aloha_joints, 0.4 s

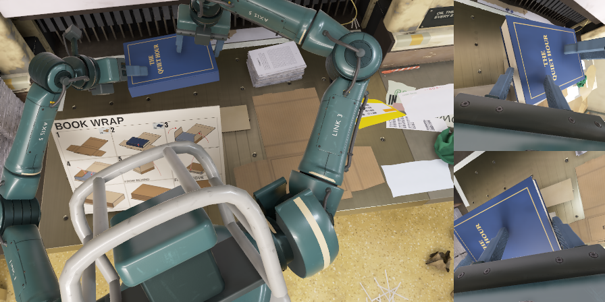R joints 131 46 -114 85 -66 85 65, 525 -261 353, 22 11 -97, -47 -86 -20, 79. L joints 79 7 -46 80 -104 81 30, 539 -96 351, 23 -70 -67, -61 -64 46, 54. Torso joints 452. Base. Camera -73 -13 1038, 42 -22 -88, -49 -87 -2
[1.381, 0.117, -0.807, 1.391, -1.823, 1.418, 0.516, 0.49, 2.278, 0.807, -1.984, 1.489, -1.150, 1.488, 1.138, 0.72, 0.452, 0.000, 0.000, 0.000]

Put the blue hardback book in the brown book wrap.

[1.373, 0.099, -0.802, 1.390, -1.799, 1.400, 0.488, 0.47, 2.277, 0.806, -1.971, 1.496, -1.135, 1.461, 1.153, 0.69, 0.452, -0.005, -0.007, 0.000]
